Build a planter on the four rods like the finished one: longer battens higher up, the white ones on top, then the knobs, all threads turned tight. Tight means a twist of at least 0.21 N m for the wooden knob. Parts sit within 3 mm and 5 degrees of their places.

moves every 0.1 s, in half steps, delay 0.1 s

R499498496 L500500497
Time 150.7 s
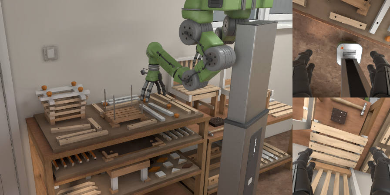C519 R606622808500600500434500425126t518426647i518574647m482574647r482426647e613570731 L511630635500600500566500575126t518574647i518426647m482426647r482574647e557590577

R496500482500498500500t500506500i500494500m500494500r500506500 L504506492500498500500
R490502462500494500500t500512500i500489500m500489500r500511500 L510514484500492500500
R489504435500492500500i500489500m500489500r500511500 L520528474500486500500
R492502409500492500500t500509499i500489499m500489499r500511499 L529540462500480500500
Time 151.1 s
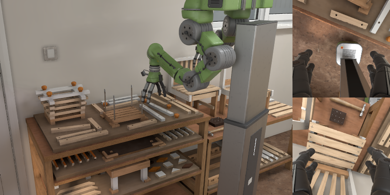C519 R605623803500600500436500423115t518435647i518566647m482566647r482434647e613575729 L512632633500600500563500578126t518574647i518426647m482426647r482574647e558591576

R498502407500494500500t500506500i500489500m500489500r500511500 L527540463502480499500
R503500423500496500500t500506500i500489500m500489500r500511500 L519530472502484499500
R506498437497496500500t500506500i500488500m500488500r500512500 L514522479500488500500
R507498438t500507500i500489500m500489500r500511500 L511520481500488500500
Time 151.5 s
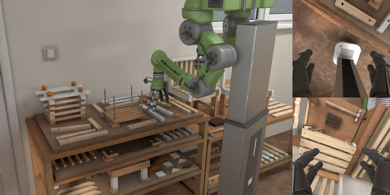C519 R605624786500600501439501421094t518443647i518553647m482553647r482447647e613590716 L517640627500600500552500585126t518574647i518426647m482426647r482574647e563596569

R517500428497498500500t500507500i500489500m500489500r500511500 L513528474500490500500
R529500414t500508500i500488500m500488500r500512500 L516536462500490500500
R550498415500504500500t500508500i500488500m500488500r500512500 L514542450500488500500e536522469
R568496428500510500500t500509500i500488500m500488500r500512500e528484429 L509542444500484500500e540528473
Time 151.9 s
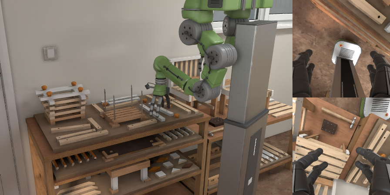C519 R609624770500600501440500420071t518452647i518540647m482540647r482461647e615590700 L520647621500600500545500589126t518574647i518426647m482426647r482574647e568599564

R567496450497512500500t500509500i500489500m500489500r500511500e524476450 L507534454500486500500e535522483
R552498469497510500500t500510500i500495500m500495500r500505500e518480471 L504524469500490500500e525510490
R530502486t500512500i500495500m500495500r500505500 L500514484500494500500e513504494
Rt500512500 L499504496e504500499
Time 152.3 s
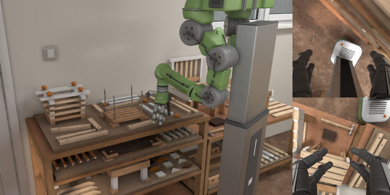C519 R621623761500600501435500424051t518462647i518529647m482529647r482471647e620587688 L521653612500600500537500593126t518574647i518426647m482426647r482574647e575603560

Rt500506499i500487497m500487497r500513497 Le500500500
Rt500501500i500499500m500499500r500501500
Rt500501500
hold
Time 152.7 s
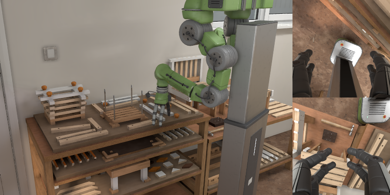C519 R622624761500600500434500425035t518471646i518522646m482522646r482478646e621587688 L521654612500600500536500593126t518574647i518426647m482426647r482574647e576603560

R502498496t500502500
R502496496 L501500494
hold
R500498497
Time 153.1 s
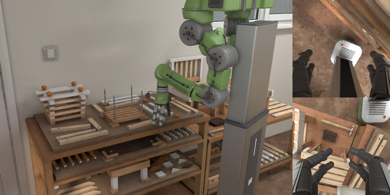C519 R623624760500600500434500425037t518473647i518526647m482526647r482474647e621586688 L521654612500600500536500593126t518574647i518426647m482426647r482574647e576603559

hold
hold
B500502502
B499510509
B498522520
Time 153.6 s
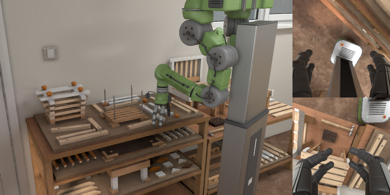C519 R622624760500600500435500424037t518473647i518526647m482526647r482474647e621586687 L521654611500600500536500593126t518574647i518426647m482426647r482574647e576603559

L497500492500500500500 B496534531
L493502488 B495544540
B494552547
B493557552
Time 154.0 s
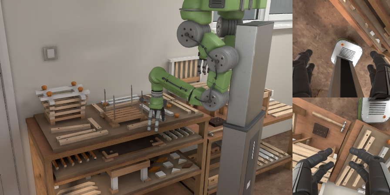C519 R597624748500600500443500418037t518473647i518526647m482526647r482474647e606586677 L512654590500600500526500596126t518574647i518426647m482426647r482574647e573603546

B492560556
B492562557
B492560555
B492556552
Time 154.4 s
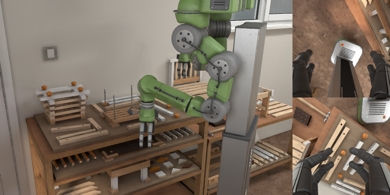C519 R559624722500600500457500410037t518473647i518526647m482526647r482474647e580586655 L501654552500600500510500600126t518574647i518426647m482426647r482574647e569603520

B493549546
B495541538
B497531529
B499520519
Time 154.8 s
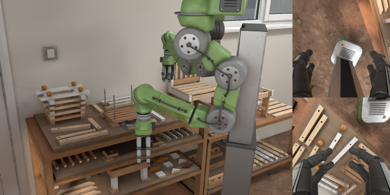C519 R535623700500600500468501405037t518473647i518526647m482526647r482474647e561586633 L498654524500600501498499600126t518574647i518426647m482426647r482574647e569603497

B500508508
B503500509
B508496522
B514495539
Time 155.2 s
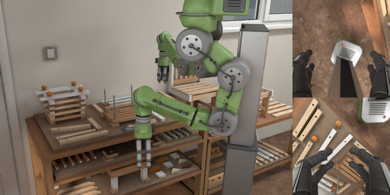C519 R526623694500600500473500404037t518473647i518526647m482526647r482474647e556586628 L498654516500600500493500600126t518574647i518426647m482426647r482574647e569603492

B519494552
R491498494 B523494562
B525493568
B526493569
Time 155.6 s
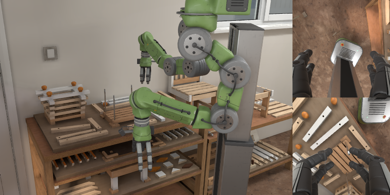C519 R494623689500600500489500401037t518473647i518526647m482526647r482474647e537586628 L495654509500600500477500597126t518574647i518426647m482426647r482574647e570603497

B524493566
B521494559
L504498498 B517495549
B513496535
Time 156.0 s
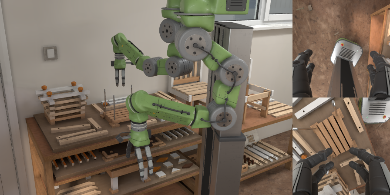C519 R458624676500600500508500400037t518473647i518526647m482526647r482474647e512586625 L494654500500600500459500591126t518574647i518426647m482426647r482574647e570603502

B507498519
B502497510
B499490518
B499481536
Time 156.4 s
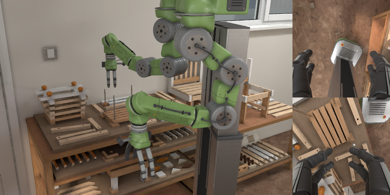C519 R448623671500600500514500401037t518473647i518526647m482526647r482474647e503586622 L494654497500600500453500588126t518574647i518426647m482426647r482574647e570603505

B500474551
B501471556
B501472552
B501479539
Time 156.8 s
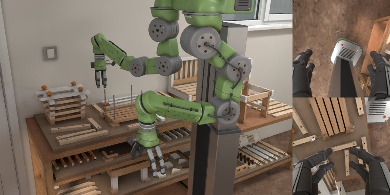C519 R434623666500600500527500404037t518473647i518526647m482526647r482474647e493586625 L502654500500600500442500582126t518574647i518426647m482426647r482574647e575603517

B501489521
B498495512
B493492522
B487484540
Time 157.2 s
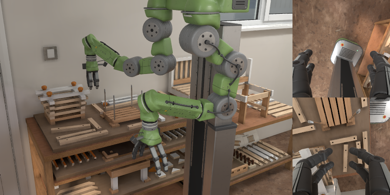C519 R422624662500600500535500406037t518473647i518526647m482526647r482474647e486586625 L505654502500600500435500576126t518574647i518426647m482426647r482574647e577603525

B483478553
B482476555
B484478549
B489484534
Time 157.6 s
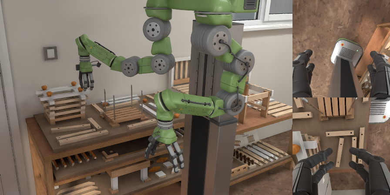C519 R415623653500600500547500412037t518473647i518526647m482526647r482474647e482586626 L518654506500600500426500567126t518574647i518426647m482426647r482574647e586603539

B496493515
hold
hold
hold
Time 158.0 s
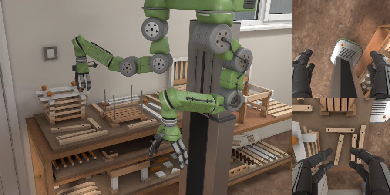C519 R411624651500600500553500415037t518473647i518526647m482526647r482474647e480586626 L523653510500600500421500562126t518574647i518426647m482426647r482574647e589603547

hold
hold
hold
hold
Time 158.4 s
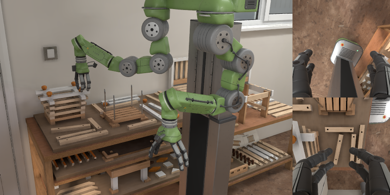C519 R411623649500600500553500415037t518473647i518526647m482526647r482474647e479586626 L523654509500600500422500562126t518574647i518426647m482426647r482574647e589603546

hold
hold
E498499
E481495
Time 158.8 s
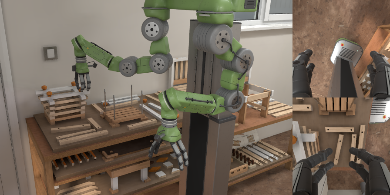C519 R411623649500600500553500415037t518473647i518526647m482526647r482474647e479586626 L523654509500600500422500562126t518574647i518426647m482426647r482574647e589603546

E452486
E418477
E395470
E391469
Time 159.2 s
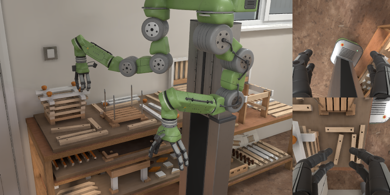C519 R411623650500600500553500415037t518473647i518526647m482526647r482474647e479586626 L523654509500600500422500562126t518574647i518426647m482426647r482574647e589603546

E407473
E439482
hold
hold
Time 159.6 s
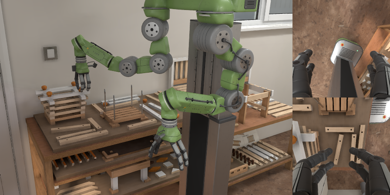C519 R411623649500600500553500415037t518473647i518526647m482526647r482474647e479586626 L523654509500600500422500562126t518574647i518426647m482426647r482574647e589603546

hold
hold
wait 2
R504500510500492500500
R504500524500484498500
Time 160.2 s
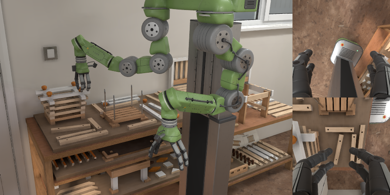C519 R411623649500600500553500415037t518473647i518526647m482526647r482474647e479586626 L523654509500600500422500562126t518574647i518426647m482426647r482574647e589603546

R507500538502476498500e498482512 Le500502500
R509502546502470498500
R509502550500466498500
R509502552502466498500
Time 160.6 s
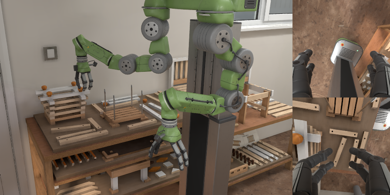C519 R411624657502600501566499425037t518473647i518526647m482526647r482474647e479583629 L523654509500600500422500562126t518574647i518426647m482426647r482574647e589603546

R509502552502466498500
R509502550502466498500
R507502550502466498500
R507502550500466496500
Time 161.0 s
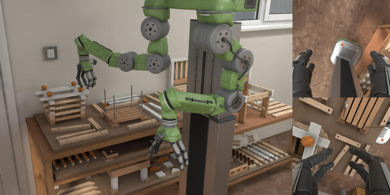C519 R413625668503600502583498445037t518473647i518526647m482526647r482474647e477581633 L523654509500600500422500562126t518574647i518426647m482426647r482574647e589603546

R509500550500466496500
R509500550502468498500
R507502538502474498500
R506500526500480498500
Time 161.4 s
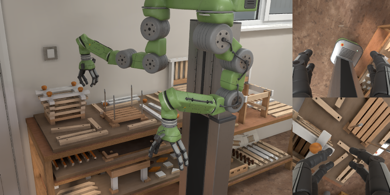C519 R414626679506600503594496467037t518473647i518526647m482526647r482474647e475578638 L522654509500600500422500562126t518574647i518426647m482426647r482574647e589603546

R504498514
hold
hold
hold
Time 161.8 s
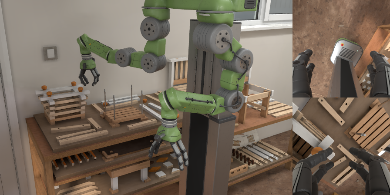C519 R414626683506600503597495476037t518473647i518526647m482526647r482474647e474577640 L523654509500600500422500562126t518574647i518426647m482426647r482574647e589603546

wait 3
R502498498
hold
hold
B500496499
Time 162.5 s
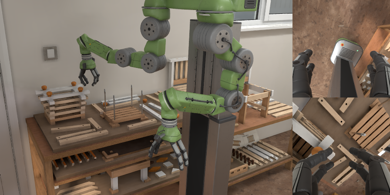C519 R414626683506600503597495476037t518473647i518526647m482526647r482474647e474577640 L523654509500600500422500562126t518574647i518426647m482426647r482574647e589603546

B500487496
R500500502 B501479493
B501478493
B501486496
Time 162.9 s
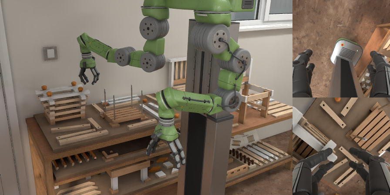C519 R413625689506600504597495474037t518473647i518526647m482526647r482474647e472577645 L519654513500600500422500563126t518574647i518426647m482426647r482574647e586603550

hold
hold
hold
hold
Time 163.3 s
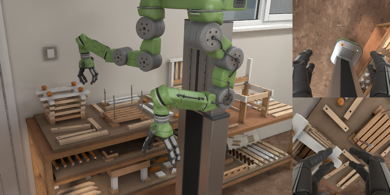C519 R411626693506600503596495474037t518473647i518526647m482526647r482474647e471577648 L516654517500600500423500563126t518574647i518426647m482426647r482574647e583603553

hold
hold
hold
hold
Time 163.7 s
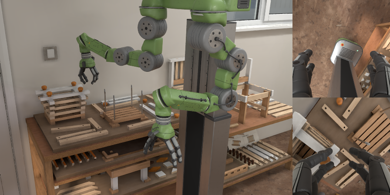C519 R412626692506600503596495474037t518473647i518526647m482526647r482474647e470577648 L517654516500600500423500563126t518574647i518426647m482426647r482574647e584603552

hold
R506500504500492500500
R507508518500484498500
R505520534500476498500
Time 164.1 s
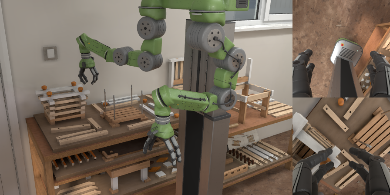C519 R412627694507600503597494478037t518473647i518526647m482526647r482474647e470577649 L517654516500600500423500563126t518574647i518426647m482426647r482574647e583603552

R503530544500468498500
R504538548500466496500
R504542548500464496500
R505550546500464496500
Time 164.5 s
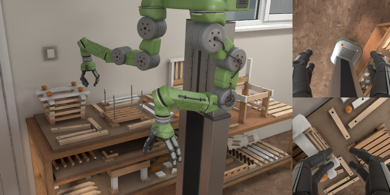C519 R412633702509600504600491497037t518473647i518526647m482526647r482474647e468578653 L517654516500600500423500563126t518574647i518426647m482426647r482574647e584603552

R505560546500466498500
R505572546500466498500
R505578546500464498500
R505582546498464496500
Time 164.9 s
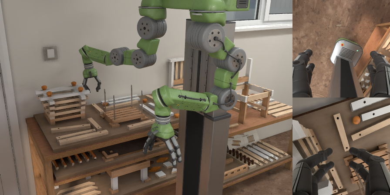C519 R413646713511599505596488524037t518473647i518526647m482526647r482474647e465580659 L517654516500600500423500563126t518574647i518426647m482426647r482574647e583603552

R505580546498466496500
R503564536500472498500
R503544524502480500500
R504522512
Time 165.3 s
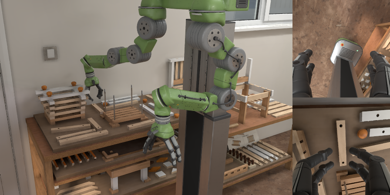C519 R413664723513599506587486548037t518473647i518526647m482526647r482474647e460580667 L516654517500600500423500563126t518574647i518426647m482426647r482574647e584603552

hold
hold
hold
R508510492
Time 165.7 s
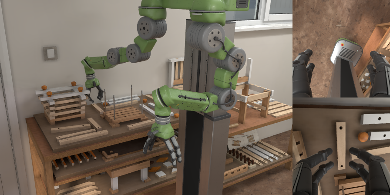C519 R414666724512599507585486550037t518473647i518526647m482526647r482474647e460581668 L517654516500600500423500563126t518574647i518426647m482426647r482574647e583603552

R516526485
R525542477
R529548475
R525546481
